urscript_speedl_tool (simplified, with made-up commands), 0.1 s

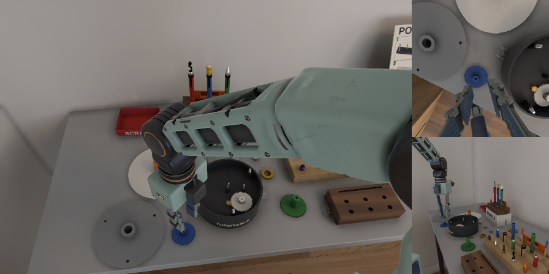R -56 611 297, 0 100 0, 64 0 77, 30. Base. Camera 695, -1 76 65, 100 2 0

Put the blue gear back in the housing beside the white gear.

speedl(in_tool([0.018, -0.025, 0.081, -0.06, -0.04, 0.13]), a=5)
rq_move(199)
set_base([0.000, 0.000, 0.00])
